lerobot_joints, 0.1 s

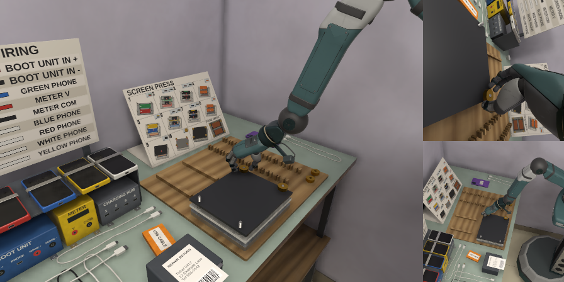R joints -20 51 112 -26 -36, 592 181 85, 30 -27 -91, 67 74 0, 34, tips 16 23 124, 24 71 125, 6 72 125. Torso joints 742. Base. Camera 82 735 563, 68 -57 -46, -63 -77 1
{"j1.pos": -19.5, "j2.pos": 51.3, "j3.pos": 111.6, "j4.pos": -26.0, "j5.pos": -36.2, "grip.pos": 35, "thumb_x.pos": 15.7, "thumb_y.pos": 22.6, "thumb_z.pos": 124.2, "index_x.pos": 23.9, "index_y.pos": 71.2, "index_z.pos": 125.1, "middle_x.pos": 6.0, "middle_y.pos": 71.7, "middle_z.pos": 125.2, "t1.pos": 742.5, "forward.pos": 0.0, "left.pos": 0.0, "turn_left.pos": 0.0}

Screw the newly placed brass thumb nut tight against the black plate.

{"j1.pos": -19.5, "j2.pos": 51.3, "j3.pos": 111.8, "j4.pos": -26.6, "j5.pos": -37.0, "grip.pos": 35, "thumb_x.pos": 15.9, "thumb_y.pos": 21.9, "thumb_z.pos": 123.9, "index_x.pos": 24.0, "index_y.pos": 71.0, "index_z.pos": 125.1, "middle_x.pos": 6.0, "middle_y.pos": 71.9, "middle_z.pos": 124.9, "t1.pos": 742.4, "forward.pos": 0.0, "left.pos": 0.0, "turn_left.pos": 0.0}
